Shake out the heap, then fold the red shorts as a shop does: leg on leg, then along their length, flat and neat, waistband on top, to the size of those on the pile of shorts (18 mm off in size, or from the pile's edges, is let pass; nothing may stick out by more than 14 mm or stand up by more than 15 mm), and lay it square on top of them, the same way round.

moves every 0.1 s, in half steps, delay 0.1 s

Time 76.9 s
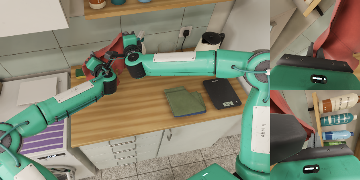C556 R488632411476517596496401516003e586597331 L449651404460519590559580510012e408622289

R512498495 L501464486488516532500e501470470
R513498494 L502462485488516532500
R513496494 L502462485488516532500
R514496495 L504464486488516529500
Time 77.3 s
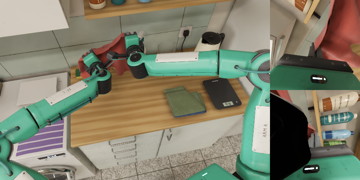C556 R490633411476517596496401517003e589597331 L449644402466518592539592497004e407615282

R513498497 L505464485488516529500
R512498495 L505464485488514529500e508472472
R510498494 L507468486491512526500e510472475
R510496494 L505474488493510522500
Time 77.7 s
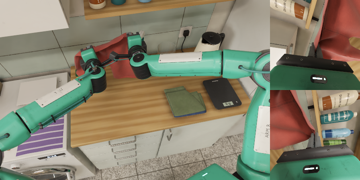C556 R492633410476517596496401517003e591597330 L449637399473520594518597485004e407610275

L505482490495508515500
R504498499 L503488495497504508500
L500492497498502504500
hold
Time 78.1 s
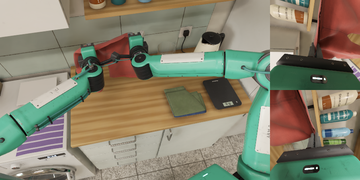C556 R493632409476517596496401517003e592597330 L450634397476521595506598480004e409606271

L503498497
hold
hold
hold
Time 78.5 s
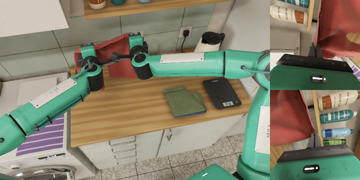C556 R493632410476517596496401517003e592597330 L450633397476521595505598480004e409606271

R503498497
hold
hold
hold
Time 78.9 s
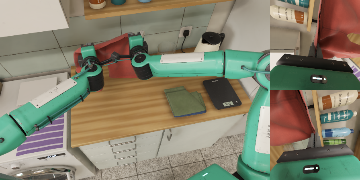C556 R493632410476517596496401517003e592597330 L450633397476521595505598480004e409606271

hold
hold
hold
hold
